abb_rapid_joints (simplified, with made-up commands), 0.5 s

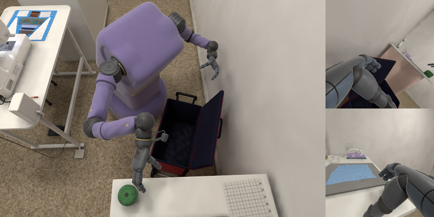R joints 113 57 -54 99 24 -105 103, 727 -484 914, 64 -15 -75, 9 -96 26, 83, tips 17 -11 104, 26 92 106, 7 92 106. L joints 17 39 11 135 89 -50 54, 525 194 715, -3 -99 -15, -99 1 11, 83, tips 17 11 104, 26 -92 107, 7 -92 107. Torso joints 11. Camera 823 -517 1635, -32 33 -89, 73 68 0
T_ROB_R: MoveAbsJ [113.4,57.5,-53.7,98.5,24.3,-105.2,103.2], v10, fine, tool0;
T_ROB_R: g_MoveTo 82.6;
T_ROB_R: Set_thumb [16.8,-11.0,103.9];
T_ROB_R: Set_index [26.3,91.6,106.3];
T_ROB_R: Set_middle [7.2,91.6,106.3];
T_ROB_L: MoveAbsJ [16.5,39.4,10.6,135.3,88.8,-49.5,53.7], v10, fine, tool0;
T_ROB_L: g_MoveTo 82.6;
T_ROB_L: Set_thumb [16.7,10.8,104.2];
T_ROB_L: Set_index [26.3,-91.7,106.6];
T_ROB_L: Set_middle [7.2,-91.7,106.6];
Set_torso [10.9];

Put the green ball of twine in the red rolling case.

T_ROB_R: MoveAbsJ [119.0,61.8,-60.0,98.2,25.5,-115.3,113.8], v150, fine, tool0;
T_ROB_R: Set_thumb [16.8,-11.6,103.3];
T_ROB_R: Set_index [26.3,91.5,106.8];
T_ROB_R: Set_middle [7.2,91.8,106.3];
T_ROB_L: MoveAbsJ [16.7,39.6,10.9,135.7,88.8,-49.6,54.2], v10, fine, tool0;
Set_torso [8.8];
